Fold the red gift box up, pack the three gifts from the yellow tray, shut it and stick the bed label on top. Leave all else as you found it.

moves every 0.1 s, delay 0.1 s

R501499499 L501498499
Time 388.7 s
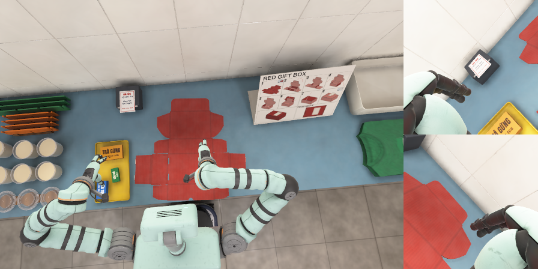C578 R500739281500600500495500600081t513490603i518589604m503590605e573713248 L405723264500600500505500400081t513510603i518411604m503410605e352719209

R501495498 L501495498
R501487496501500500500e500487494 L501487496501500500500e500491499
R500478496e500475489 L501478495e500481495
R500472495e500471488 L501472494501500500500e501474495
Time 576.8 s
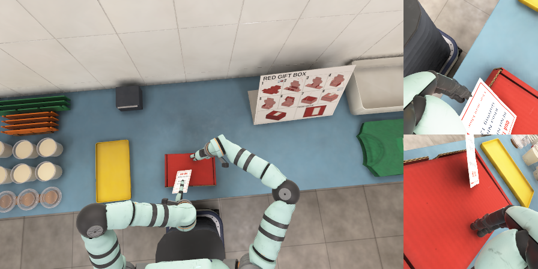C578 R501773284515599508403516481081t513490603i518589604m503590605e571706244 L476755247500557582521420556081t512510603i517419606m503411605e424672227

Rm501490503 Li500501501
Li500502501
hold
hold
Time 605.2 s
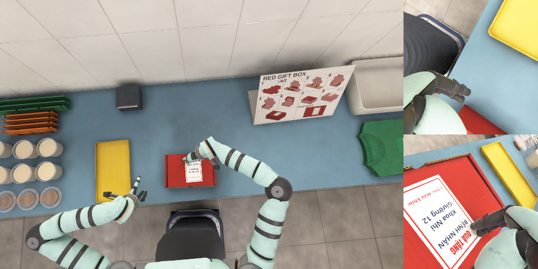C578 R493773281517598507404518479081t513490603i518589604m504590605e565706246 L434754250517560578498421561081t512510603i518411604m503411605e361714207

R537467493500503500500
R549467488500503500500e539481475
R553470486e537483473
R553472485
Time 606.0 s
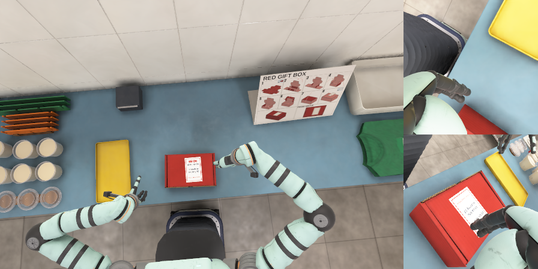C578 R529750273518598508403519483081t513490603i518589604m503590605e594694223 L434754251518560578498421561081t512510603i518411604m503411605e361714207

R515492494
hold
hold
R500498499
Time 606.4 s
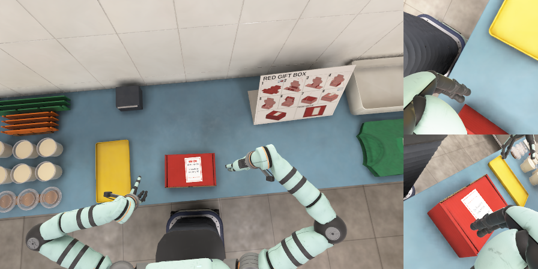C578 R539746270518598507403519483081t513490603i518589604m503590605e599694217 L435754251517560578498421561081t512510603i518411604m503411605e361714207

hold
L501498498
L502498497
hold
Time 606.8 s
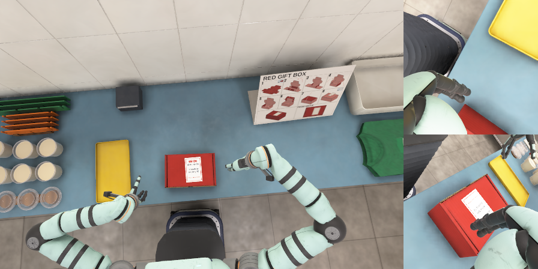C578 R539745270519598507403519483081t513490603i518589604m503590605e599694217 L435754251517560578498421561081t512510603i518411604m503411605e361714207

hold
hold
hold
hold
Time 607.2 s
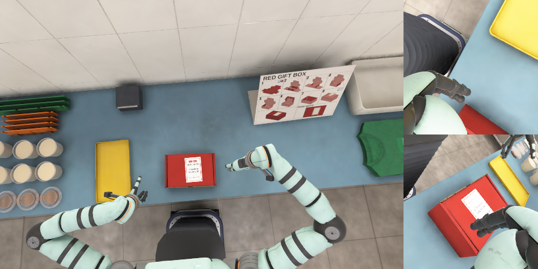C578 R539745270519598507403519483081t513490603i518589604m503590605e599694217 L435754250517560578498421561081t512510603i518411604m503411605e362714208

hold
hold
hold
hold
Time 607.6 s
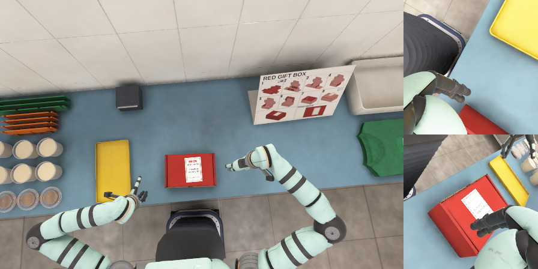C578 R539745270519598507403519483081t513490603i518589604m503590605e599694217 L435754250517560578498421561081t512510603i518411604m503411605e362714208

done
